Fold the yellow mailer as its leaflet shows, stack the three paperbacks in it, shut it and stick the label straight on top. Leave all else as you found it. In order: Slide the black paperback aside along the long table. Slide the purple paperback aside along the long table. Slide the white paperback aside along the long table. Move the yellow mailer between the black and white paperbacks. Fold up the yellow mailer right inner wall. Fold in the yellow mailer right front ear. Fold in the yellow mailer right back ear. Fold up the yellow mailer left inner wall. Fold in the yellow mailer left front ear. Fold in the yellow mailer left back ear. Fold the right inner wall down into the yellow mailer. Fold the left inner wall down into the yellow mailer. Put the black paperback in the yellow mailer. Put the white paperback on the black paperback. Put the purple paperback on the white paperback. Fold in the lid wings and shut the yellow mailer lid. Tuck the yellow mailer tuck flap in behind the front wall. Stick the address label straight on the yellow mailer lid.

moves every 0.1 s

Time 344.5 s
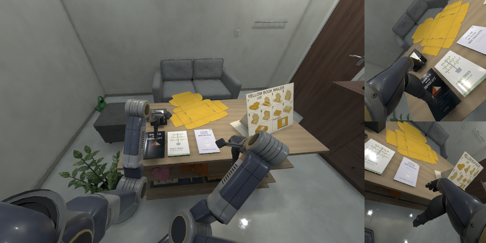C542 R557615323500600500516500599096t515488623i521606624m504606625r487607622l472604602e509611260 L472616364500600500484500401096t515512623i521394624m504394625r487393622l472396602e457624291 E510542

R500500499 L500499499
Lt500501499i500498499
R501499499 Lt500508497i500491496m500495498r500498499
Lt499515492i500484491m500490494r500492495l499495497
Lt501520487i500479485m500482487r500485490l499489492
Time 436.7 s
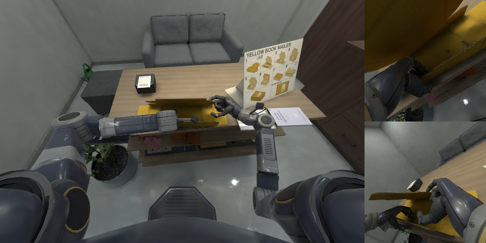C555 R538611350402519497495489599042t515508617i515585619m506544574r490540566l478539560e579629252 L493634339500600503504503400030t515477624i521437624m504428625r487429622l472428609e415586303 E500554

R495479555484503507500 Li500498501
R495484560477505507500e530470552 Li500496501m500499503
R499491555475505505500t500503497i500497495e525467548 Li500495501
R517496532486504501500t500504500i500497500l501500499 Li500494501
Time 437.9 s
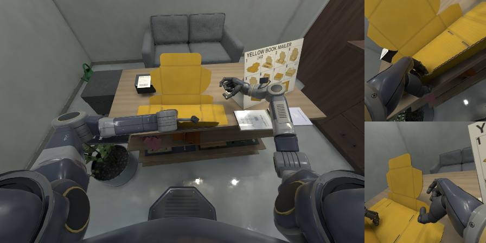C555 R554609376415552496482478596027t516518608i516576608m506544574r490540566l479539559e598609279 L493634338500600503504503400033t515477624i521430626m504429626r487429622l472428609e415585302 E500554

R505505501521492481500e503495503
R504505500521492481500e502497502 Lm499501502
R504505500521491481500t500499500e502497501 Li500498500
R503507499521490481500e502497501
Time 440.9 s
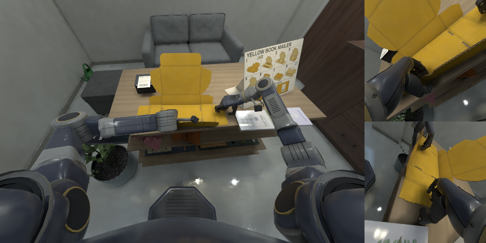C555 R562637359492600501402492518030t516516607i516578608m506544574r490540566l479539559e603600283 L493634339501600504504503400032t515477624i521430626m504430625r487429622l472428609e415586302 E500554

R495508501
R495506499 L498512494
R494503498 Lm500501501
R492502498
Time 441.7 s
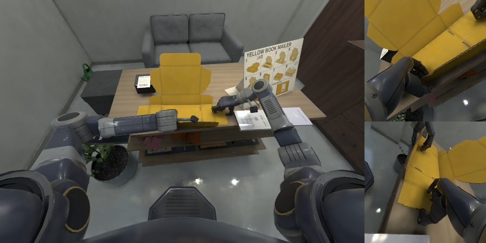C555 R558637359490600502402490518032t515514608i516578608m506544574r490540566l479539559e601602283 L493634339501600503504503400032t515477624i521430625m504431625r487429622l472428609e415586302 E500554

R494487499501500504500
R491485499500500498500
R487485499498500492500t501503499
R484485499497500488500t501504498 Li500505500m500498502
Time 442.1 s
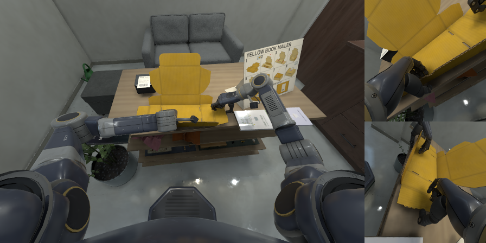C555 R556631359497600501402497519032t515514608i516578608m506544574r490540566l479539559e602600285 L493634339501600503504503400031t515477624i521431625m504432625r487429622l472428609e414586302 E500554

R481486499497500487500t502504498e500481517
R479489499497500487500t502505498
R477493499497500487500t502505498
R477496499498500489500t502505498 Lm501497501
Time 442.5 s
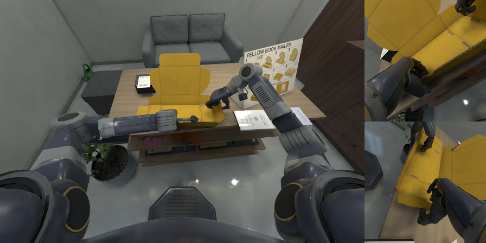C555 R550626359517598497403517519030t516516607i516578608m506544574r490540566l479539559e601592293 L493634339501600503504503400031t515477624i521430626m504431625r487429622l472428609e415586302 E500554

R480500499498500491500
R487503499499500494500
R495504499499500499500
R505500499501500506500 Lm500497501
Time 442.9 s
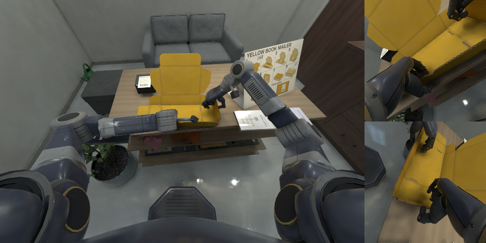C555 R547625359524597496405524518027t517519606i516578608m506544574r490540566l479539559e598589297 L493634339501600503504503400031t515477624i521430626m505431625r487429622l472428609e415586302 E500554

R515495499502500512500t500499500
R525490499503500516500
R529485499503500517500t499498501 Lm500496501
R518474495503501512500t499498501e512500488
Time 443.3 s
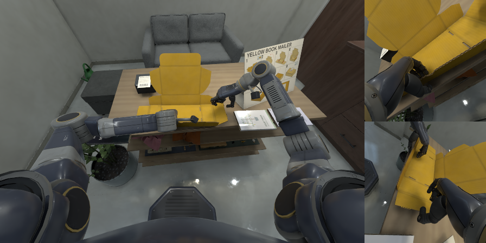C555 R556620359500600500402500519028t516518606i516578608m506544574r490540566l479539559e603593289 L493634339501600503504503400032t515477624i521430625m504430625r487429622l472428609e415586302 E500554

R502466489503504508500t499498501e511498490 Lm499496502
R491474474504508512500e509519473
R486489459506512519500e502543451
R485495455507514521500e491552441 Li500504499
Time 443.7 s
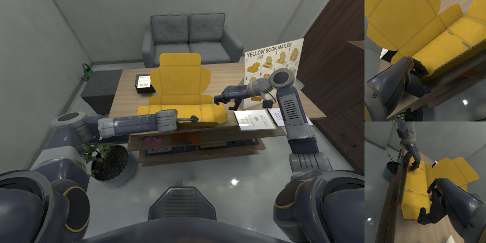C555 R552610346479597510408477532030t516516607i516578608m506544574r490540566l479539559e607602276 L493634338501600503504503400032t515477624i521430626m504430625r487429622l472428609e415586302 E500554

R485497458507513520500e478550442
R486498464505511517500
R489499472504508513500
R493499485502504507500
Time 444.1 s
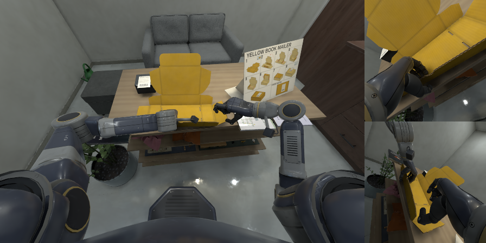C555 R546609333460589522421455542030t516516607i516578608m506544574r490540566l479539559e595621253 L493634339501600503504503400032t515477624i521430625m504430625r487429622l472428609e415586302 E500554

R497500496500501502500
hold
hold
R500500499500500500500 Li501505500
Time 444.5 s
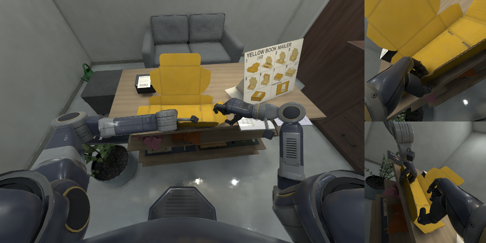C555 R546609332459588522422453542030t516516607i516578608m506544574r490540566l479539559e593623252 L493634339501600503504503400032t515477624i521430625m504430625r487429622l472428609e415586302 E500554

hold
Rt504502501i500503502m500500501
Rt528516504i500519506m499499515r500500506l500500501
Rt547536497i503540504m498529545r498507531l500499513
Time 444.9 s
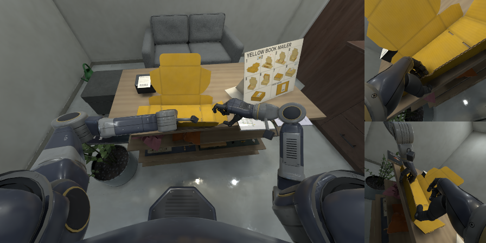C555 R546609332459588523423453543029t525520610i516585611m506543579r490539568l479539560e593623252 L493634339501600503504503400032t515477624i521430625m504430625r487429622l472428609e415586302 E500554

Rt547554482i506549494m498582543r494547552l492521540
Rt522561469i508539486m499600511r490595528l483565536
Rt493553469i508522487m500571484r494589499l481576511 Lm499496502
Rt484532480i505511491r500553478l487555486
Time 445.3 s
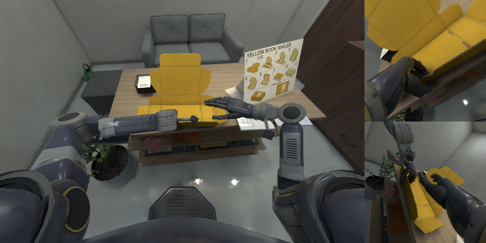C555 R546609332459588522423453543031t567596577i525640600m504645610r481634607l461608597e593623252 L493634339501600503504503400032t515477624i521430625m504430625r487429622l472428609e415586302 E500554

Rt492510493i501501500m500505495r501513490l495521487
Rt497495505i494478518m500480512r501497503l498504497
Rt494479513i491446530m500433515r503457519l502484510
Rt483466513i493419521m501406482r506414501l512441510
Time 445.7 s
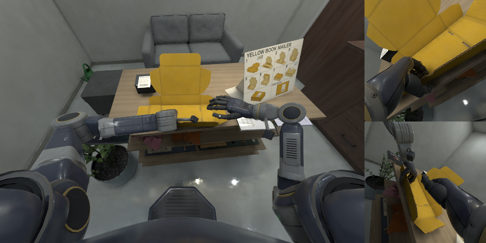C555 R546609332459588523423453543000t555588586i518604625m504596625r483610618l460606598e593623252 L493634339501600503504503400032t515477624i521430625m504430625r487429622l472428609e415586302 E500554

Rt471458502i498433506m502427456r507415462l518427482
Rt471464496i500465498m501469459r505452447l514446458 Lm500496502
Rm501494482r502488465l510482464 Li500504500
Rt492490497i500497499m501498493
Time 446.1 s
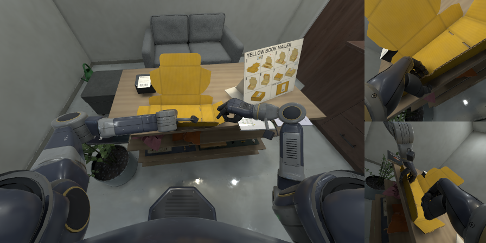C555 R546609332459588523423453543000t524547584i516553626m506544579r490540567l478539562e593623252 L493634339501600503504503400032t515477624i521430625m504430625r487429622l472428609e415586302 E500554

Rt497498497i500498499m501499495l501500496
R499508500t498498498i501496499m500500496l500500498
R499523500t498498498i501496499
R499532500 Lm500497502
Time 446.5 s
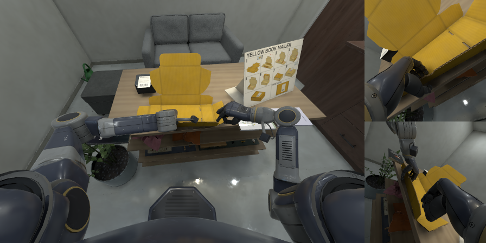C555 R546616332459588523423453543000t521544581i518548624m506544574r490540566l478539560e590625250 L493634339501600503504503400032t515477624i521430626m504430625r487429622l472428609e415586302 E500554

R499532499i500499500
R499527499
R499522499e490505492
R500513509500498499500
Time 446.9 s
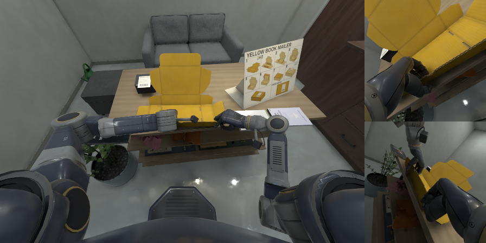C555 R545627332459588522422453542000t521544580i518547624m506544574r490540566l478539560e582628245 L493634339501600503504503400032t515477624i521430626m504430625r487429622l472428609e415586302 E500554

R501501526499495499500 Li500504499
R497493536499493498500
R487492535500492498500
R477494528500491499500
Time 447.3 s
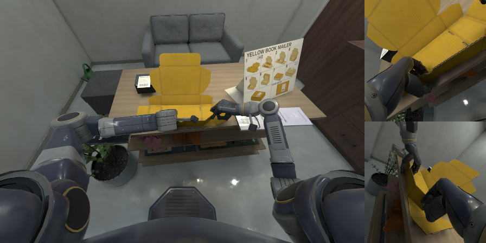C555 R542625346459590516417456533000t521544580i518546624m506544574r490540566l478539560e594620260 L493634339501600503504503400032t515477624i521431625m504430625r487429622l472428609e415586302 E500554

R469499520500491499500i499503501
R465504511500492498500
R465507501500492498500e496494518
R470507493500492498500i499503501
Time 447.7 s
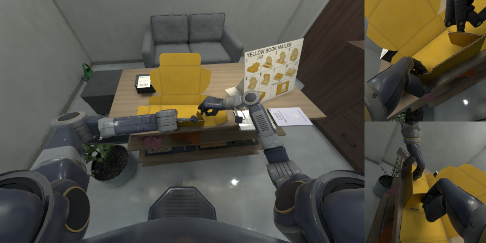C555 R529626350459591510412458523000t521544580i517548624m506544574r490540566l478539560e594615272 L493634339501600503504503400032t515477624i521430625m504430625r487429622l472428609e415586302 E500554

R477505489500493499500
R484503488500496499500
R490502490500498500500 Li499504500
R495502493
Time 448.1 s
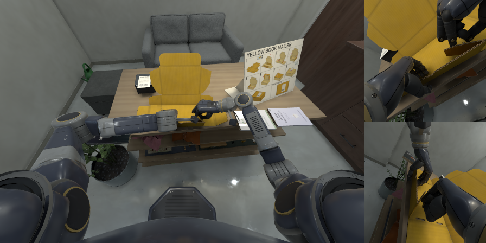C555 R521628345460591507410459517000t521544580i517549625m506544574r490540566l478539560e593616273 L493634339501600503504503400032t515477624i521430625m504430625r487429622l472428609e415586302 E500554

R498501497500500500500
Ri499500500 Li500504500m501496502
Ri500499500
hold
hold
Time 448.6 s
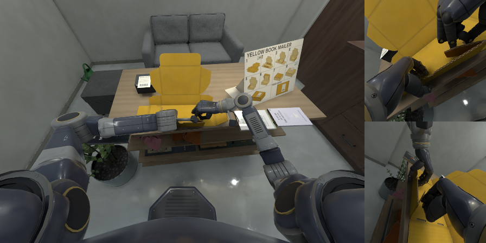C555 R521628344460591507410459517000t521544580i517548625m506544574r490540566l478539560e592617272 L493634339501600503504503400032t515477624i521430626m504430625r487429622l472428609e415586302 E500554

hold
hold
Ri500499500 Lm500497502
hold
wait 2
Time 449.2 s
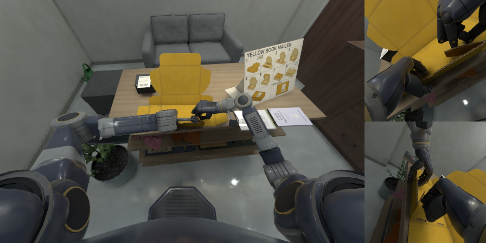C555 R521628344460591507410459517000t521544580i517547624m506544574r490540566l478539560e592617272 L493634339501600503504503400032t515477624i521430626m504430625r487429622l472428609e415586302 E500554

Li499504499
hold
R508494505500502500500
R522484514500506501500i500501500
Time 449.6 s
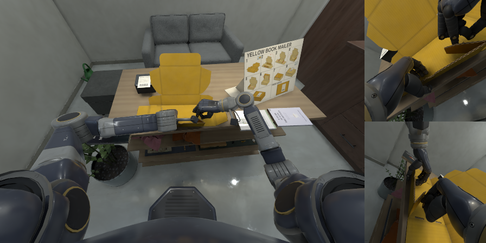C555 R522627345460591508410459518000t521544580i517547624m506544574r490540566l478539560e593616273 L493634339501600503504503400032t515477624i521430625m504430625r487429622l472428609e415586302 E500554

R530471518501508502500i500502501
R529458515501508502500i500502501e517484507
R529462520501510503500i500502501e515483508 Li499503500
R532483534502514503500e508489507
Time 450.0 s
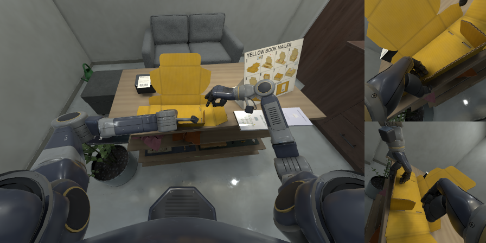C555 R537611356458589516417455532000t521544580i518548625m506544574r490540566l478539560e599610276 L493634339501600503504503400032t515477624i521430625m504430625r487429622l472428609e415586302 E500554

R535499545502516504500 Lm501497502
R535505549502517505500
R532510548503516504500
R527519545503514503500
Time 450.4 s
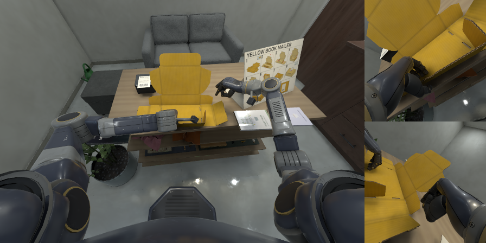C555 R552614378458586529430449549000t521544580i518547624m506544574r490540566l478539560e598608280 L493634339501600503504503400032t515477624i521430625m504430625r487429622l472428609e415586302 E500554

R515530539502510502500
R497542529e486501512 Li500504500
R481538515
R470521502
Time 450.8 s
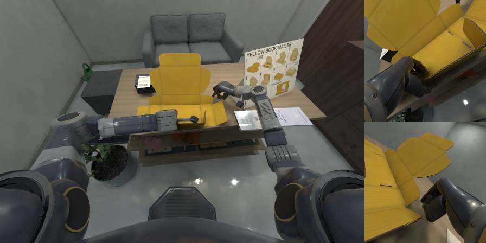C555 R550629388458585532433447553000t521544580i518547624m506544574r490540566l478539560e593608285 L493634338501600503504503400032t515477624i521431625m504430625r487429622l472428609e415586302 E500554

R473503489501501499500
R488490475 Li500503500
R494484468500502500500t500501500i499501500 Lm500497502
R486484469499503500500e504512476
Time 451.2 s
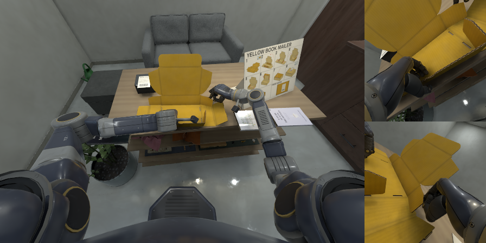C555 R543625378460585534435447554000t521544580i517547624m506544574r490540566l478539560e592614277 L493634338501600503504503400032t515477624i521430626m504430625r487429622l472428609e415586302 E500554

R476488474498504499500
R469495479498506498500
R465502487498508498500
R463508496498510498500
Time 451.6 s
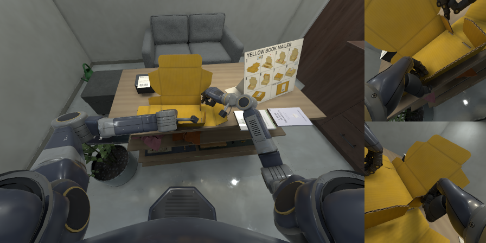C555 R530623371466587536440451563000t521544580i518546624m506544574r490540566l478539560e590619270 L493634339501600503504503400032t515477624i521430626m504430625r487429622l472428609e415586302 E500554

R466510504498510498500i499503501
R473509510498508499500
R481508513499506499500i499504501
R489507513
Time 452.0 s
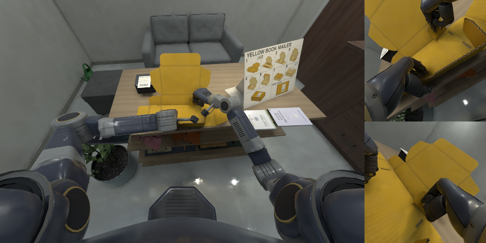C555 R520627375471588537446453570000t521544580i517547624m506544574r490540566l478539560e584620274 L493634339501600503504503400032t515477624i521430626m504430625r487429622l472428609e415586302 E500554

R494505509500501500500i499504501
Lm499498501
hold
R500500500i499505502 Li500503499
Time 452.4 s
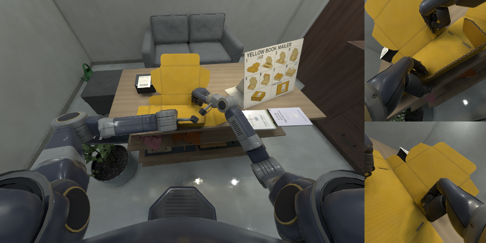C555 R519628376471588537446453570000t521544580i517547624m506544574r490540566l478539560e584620276 L493634339501600503504503400032t515477624i521430625m504430625r487429622l472428609e415586302 E500554

hold
hold
hold
Ri500499500 Li501503500m499498502
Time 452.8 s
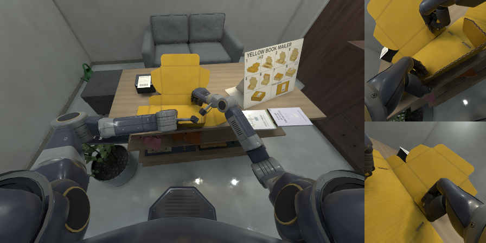C555 R519628377471588537446453570000t521544580i517551625m506544574r490540566l478539560e584620276 L493634339501600503504503400032t515477624i521430625m504430625r487429622l472428609e415586302 E500554

hold
Ri500501500
R500501500i499500500
Ri500501500 Li501503501m500498503
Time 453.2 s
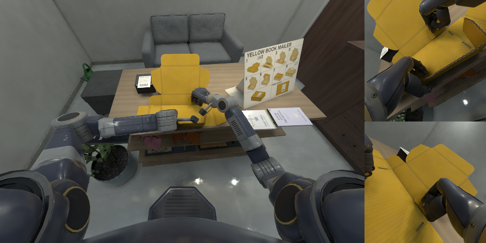C555 R519628377471588537446453570000t521544580i517550625m506544574r490540566l478539560e584620276 L493634339501600503504503400032t515477624i521430625m504430625r487429622l472428609e415586302 E500554

Ri499502501
Ri500499500
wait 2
Lm499497502
hold
Ri500499500
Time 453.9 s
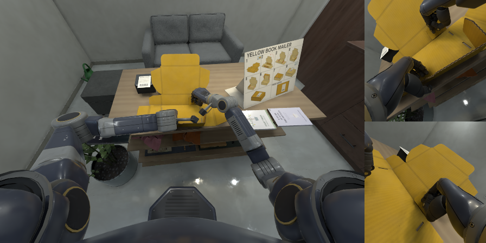C555 R519629377471588537446453570000t521544580i517549625m506544574r490540566l478539560e584620276 L493634339501600503504503400032t515477624i521431626m504430626r487429622l472428609e415586302 E500554

R508495494501498500500 Li500502499
R521486484502494501500e515499487
R528473481502491502500
R526458487501492502500 Lm499497502
